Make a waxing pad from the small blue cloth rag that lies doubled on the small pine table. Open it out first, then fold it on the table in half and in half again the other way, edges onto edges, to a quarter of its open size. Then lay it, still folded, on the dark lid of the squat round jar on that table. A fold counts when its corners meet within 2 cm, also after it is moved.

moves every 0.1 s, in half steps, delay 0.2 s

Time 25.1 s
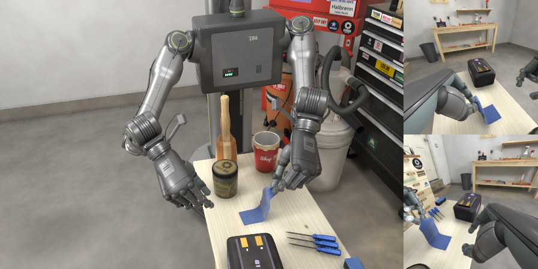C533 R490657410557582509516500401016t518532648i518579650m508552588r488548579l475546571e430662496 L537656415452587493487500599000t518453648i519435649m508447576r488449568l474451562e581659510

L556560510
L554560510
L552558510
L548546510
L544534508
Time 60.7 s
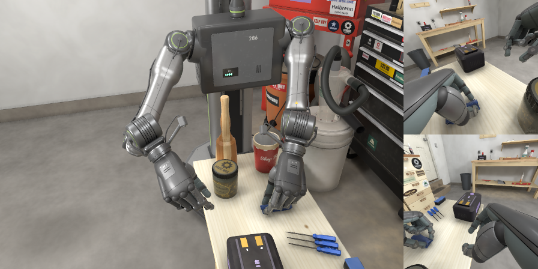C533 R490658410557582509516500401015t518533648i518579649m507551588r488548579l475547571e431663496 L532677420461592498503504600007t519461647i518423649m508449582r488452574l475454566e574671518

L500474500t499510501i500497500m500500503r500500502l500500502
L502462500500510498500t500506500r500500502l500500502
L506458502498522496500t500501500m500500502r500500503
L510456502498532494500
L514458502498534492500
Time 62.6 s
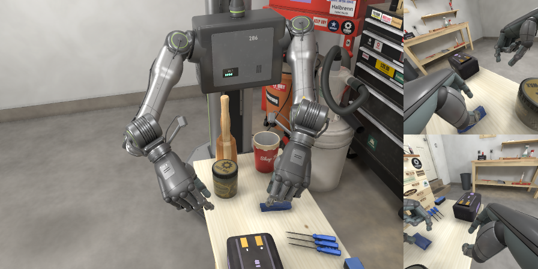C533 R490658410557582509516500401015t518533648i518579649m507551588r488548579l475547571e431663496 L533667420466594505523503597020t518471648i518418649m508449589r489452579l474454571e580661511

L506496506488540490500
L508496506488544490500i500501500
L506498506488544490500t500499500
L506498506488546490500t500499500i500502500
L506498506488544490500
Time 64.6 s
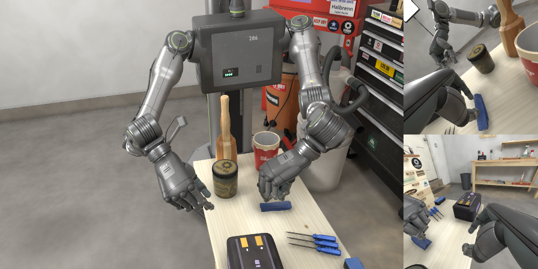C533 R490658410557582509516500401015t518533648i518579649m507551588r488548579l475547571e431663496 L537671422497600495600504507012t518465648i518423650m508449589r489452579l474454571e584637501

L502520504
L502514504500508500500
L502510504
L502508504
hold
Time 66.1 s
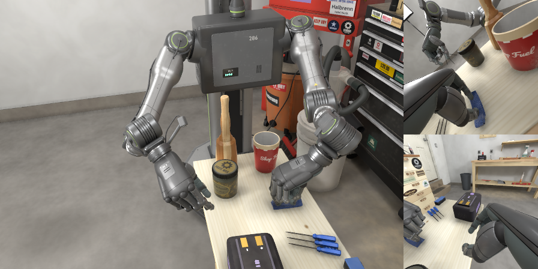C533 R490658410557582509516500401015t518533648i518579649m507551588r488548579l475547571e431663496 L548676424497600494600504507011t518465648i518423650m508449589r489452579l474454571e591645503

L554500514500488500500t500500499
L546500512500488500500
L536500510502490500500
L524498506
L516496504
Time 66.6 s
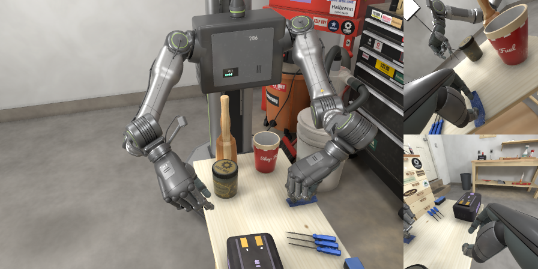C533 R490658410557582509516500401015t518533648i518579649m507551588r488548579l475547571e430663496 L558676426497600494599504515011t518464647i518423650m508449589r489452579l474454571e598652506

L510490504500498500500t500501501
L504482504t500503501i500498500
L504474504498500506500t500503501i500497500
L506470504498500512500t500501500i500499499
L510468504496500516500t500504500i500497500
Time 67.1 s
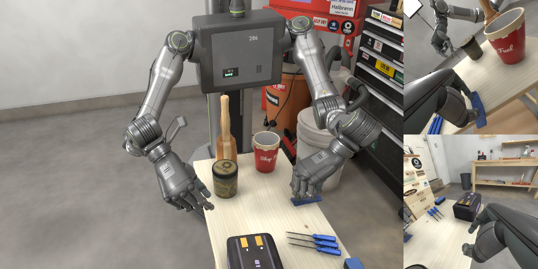C533 R490658410557582509516500401015t518533648i518579649m507551588r488548579l475547571e430663496 L561674427497600494598504517013t518466648i518422650m508448589r489452579l474454571e600653506

L512468504498500516500t500504500i499496500
L510476504498500512500
Li500498500
L500494502i500499500
hold
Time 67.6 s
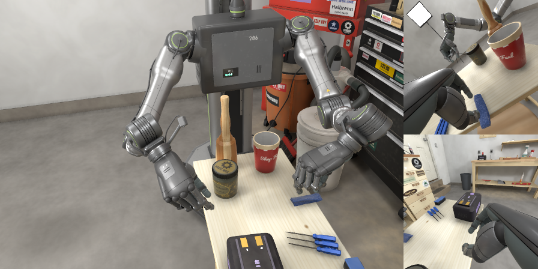C533 R490658410557582509516500401015t518533648i518579649m507551588r488548579l475547571e430663496 L562669427488599492598514517019t517470648i518418649m508448589r489452579l474454571e604652506

hold
hold
L522502506498502514500
L540506508496502528500
L556512510494502540500
L556514510494502544500
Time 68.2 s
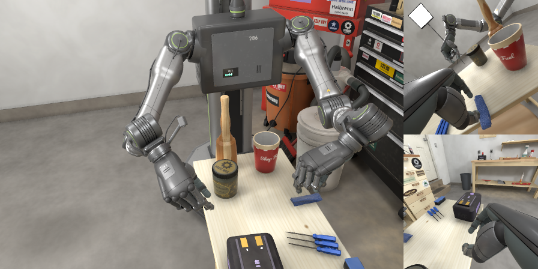C533 R490658410557582509516500401015t518533648i518579649m507551588r488548579l475547571e430663496 L562668427486599492597515516020t517471648i518418649m508448589r489452579l474454571e605652507

L550514510492502544500
L544516508492504544500i500501500
L536518506494504544500
L528520506494502544500
L518522504494502544500
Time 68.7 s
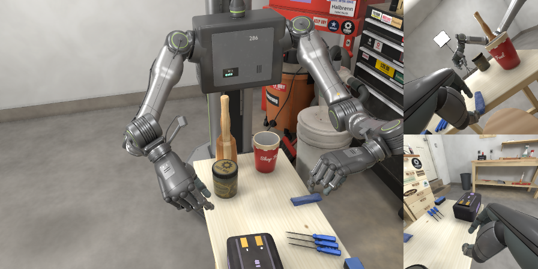C533 R490658410557582509516500401015t518533648i518579649m507551588r488548579l475547571e430663496 L572671429454588488587547512020t517471648i518418649m508448589r489452579l474454571e621661514

L514528504494500544500
L510530502494500544500
L508532504494500544500
L506528504494500544500
L504522504496500540500
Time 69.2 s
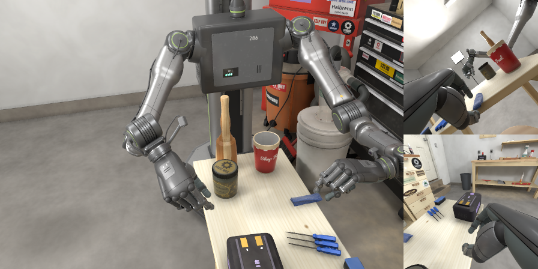C533 R490658410557582509516500401015t518533648i518579649m507551588r488548579l475547571e430663496 L574676429431570485570571509019t517471648i518419649m508448589r489452579l474454571e623665517

L496512502496500528500
L486504502498500514500
L474498500
L470498500t501498500i500502500
L476496500
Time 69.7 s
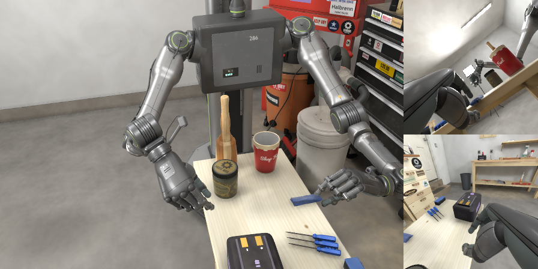C533 R490658410557582509516500401015t518533648i518579649m507551588r488548579l475547571e430663496 L574679429415550483550587506019t517471648i518419649m508448589r489452579l474454571e621664516

L490496502t501494499i501506499m500500498r500500499l501500499
Lt500499500i500502500m499500500r499500500l501500500
L504496504t500496500i500504500
L504496506i499504500m500500501
L504496506t500496500i500505500
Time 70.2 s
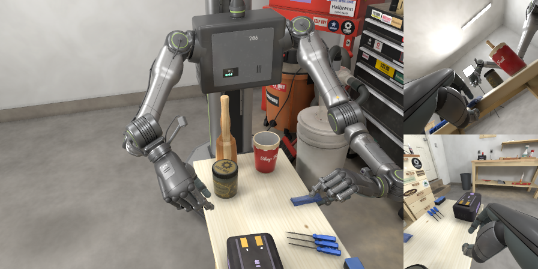C533 R490658410557582509516500401015t518533648i518579649m507551588r488548579l475547571e430663496 L570679428415550483550587506013t518467648i519423649m508449588r488452578l475454571e619665516

Lt499496500i500504500
L502496504t499496500
Lt500496499i501505499m500500499r500500499l500500499
Lt500499500i500501500m500499500r501500500l501500500
Lt500499500i500502500
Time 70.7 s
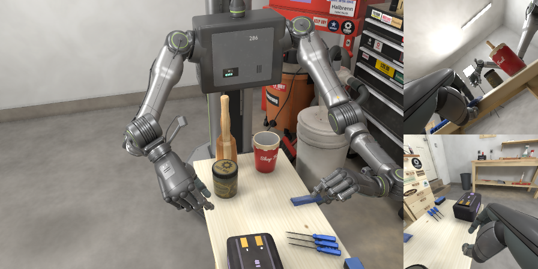C533 R490658410557582509516500401015t518533648i518579649m507551588r488548579l475547571e430663496 L570679428415550483550587506006t518462648i519428649m508449588r488452579l475454571e620665516

Lt500496499i500504499m500500499r500500499l500500499
Lt501489497i502511496m500500496r500500496l500500497
L502496504t501486496i502513495
Lt501489496i502511496m500500496r500500496l501499497
L504496504t501490497m500500496r500500497l501499497
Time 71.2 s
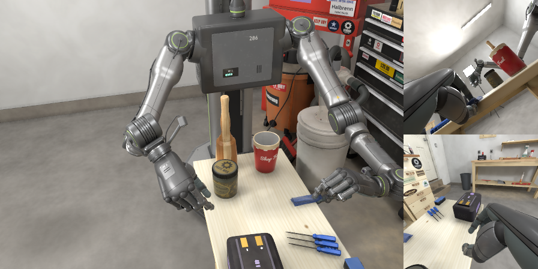C533 R490658410557582509516500401015t518533648i518579649m507551588r488548579l475547571e430663496 L570679428415550483550587506000t518454646i520436647m508448585r488452575l475453568e620665516

L502498504m500500496r500500497l501499497
L502500504m500500496r500500497l500499497
L502500504t501490497i502510497m500500496r500499497l500500497
Li502511496r500499497l500500497
Lt501489496m500500497r499499497l500499497
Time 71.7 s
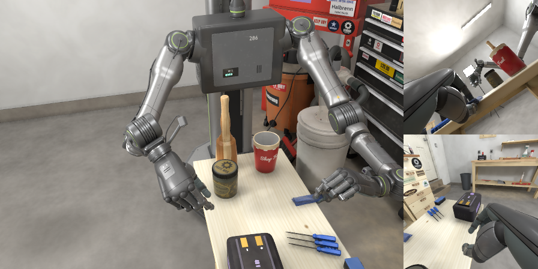C533 R490658410557582509516500401015t518533648i518579649m507551588r488548579l475547571e430663496 L571679428415550483550587506000t518454646i520436648m508448579r489452571l475452564e620665516

Lm500499497
Li501511496r499499498
Lm500499498r500498499l500499499
Lr500498499
Lr500498499
Li502512496
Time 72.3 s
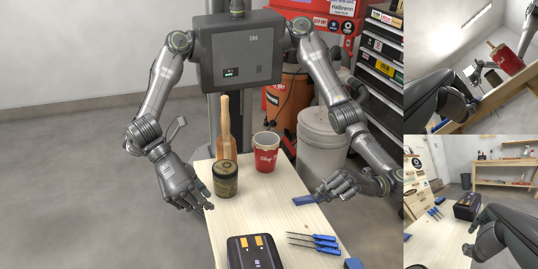C533 R490658410557582509516500401015t518533648i518579649m507551588r488548579l475547571e430663496 L571679428415550483550587506000t518454646i520436648m508446575r488449566l474450560e620665516

hold
Lt501488496
hold
L502490504
L502474504
L502456506t501487496
L500440506
L494424506500502498500i502512495
L484408506500504498500
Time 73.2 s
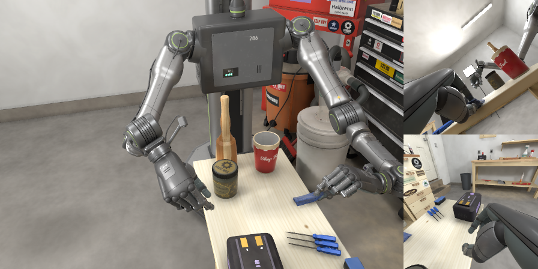C533 R490658410557582509516500401015t518533648i518579649m507551588r488548579l475547571e430663496 L571675428415550483550586506000t518454647i520436648m508446574r488449566l474450560e621665517

L472396508500506496500i502513495
L460392510500506496500
L450394510500506496500
L438400510500508496500
L426406506500508496500
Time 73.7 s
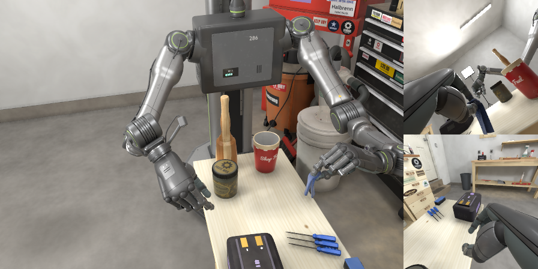C533 R490658410557582509516500401015t518533648i518579649m507551588r488548579l475547571e430663496 L566655429416553486553585505000t518454647i520436648m508446574r488449566l474450560e621664516

L412412503500508494500
L400418503500508494500
L390428503500508494500
L390444505500508494500
L392462507500508494500
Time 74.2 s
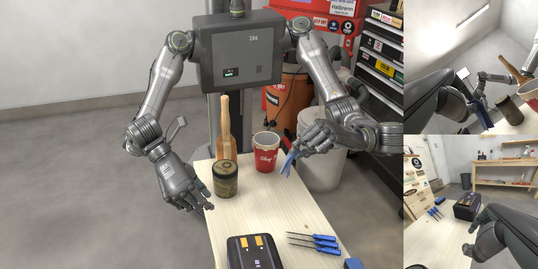C533 R490658410557582509516500401015t518533648i518579649m507551588r488548579l475547571e430663496 L549637430418556491557582502000t518454647i520436648m508446574r488449566l474450560e613657510

L396478513500506496500
L398490521498506496500
L398494529498506496500
L398498535498506496500
L400500539500506496500
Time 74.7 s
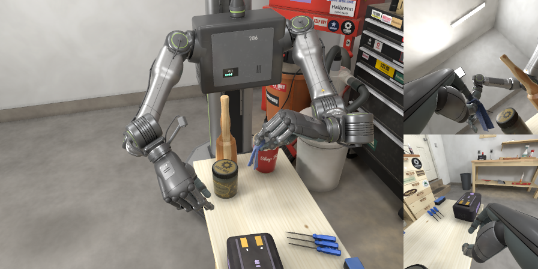C533 R490658410557582509516500401015t518533648i518579649m507551588r488548579l475547571e431663496 L526631432420560496560580499000t518454647i520436648m508446574r488449566l474450560e598652506

L404500539500506496500
L414500535500506496500
L426500530500506496500
L440502522500504496500
L450504516
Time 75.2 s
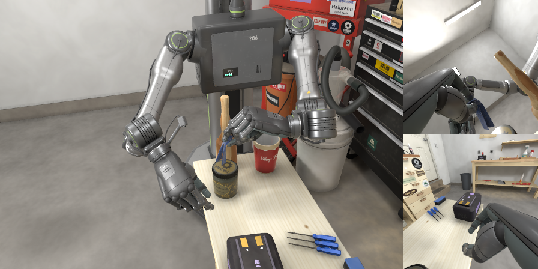C533 R490658410557582509516500401015t518533648i518579649m507551588r488548579l475547571e431663496 L505631440422563499563578496000t518454647i520436648m508446574r488449566l474450560e584654507

L460506512498502498500
L468508510
L478508508
hold
L498500502500500500500
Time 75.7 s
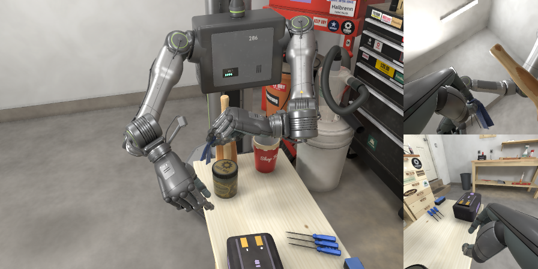C533 R490658410557582509516500401015t518533648i518579649m507551588r488548579l475547571e431663496 L495633442423564501564577494000t518454647i520436648m508446574r488449566l474450560e576653508

hold
hold
hold
L502512508
L504528510
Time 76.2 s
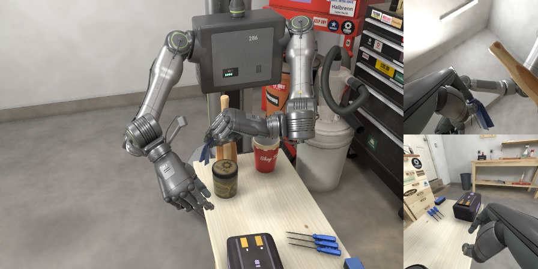C533 R490658410557582509516500401015t518533648i518579649m507551588r488548579l475547571e431663496 L494634442423564501564577495000t518454647i520436648m508446574r488449566l474450560e575654508

L508536512
L512534508
L526524504
L540520500
L550520496
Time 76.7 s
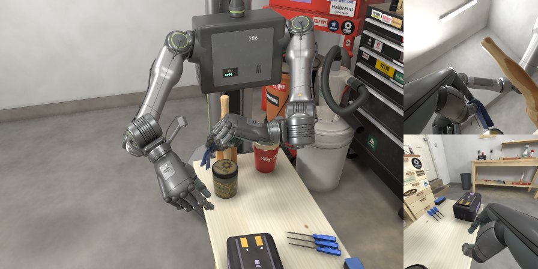C533 R490658410557582509516500401015t518533648i518579649m507551588r488548579l475547571e431663496 L495639444423564501564577494000t518454647i520436648m508446574r488449566l474450560e575658510

L552522496
L548524496
L542526496
L536526496
L530526498
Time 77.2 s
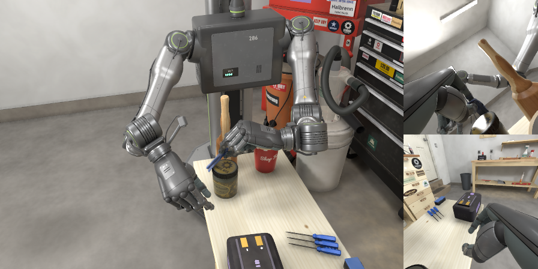C533 R490658410557582509516500401015t518533648i518579649m507551588r488548579l475547571e431663496 L505645442423564501564577494000t518454647i520436648m508446574r488449566l474450560e581661511

L526524500
L522520500
L516512500
hold
hold
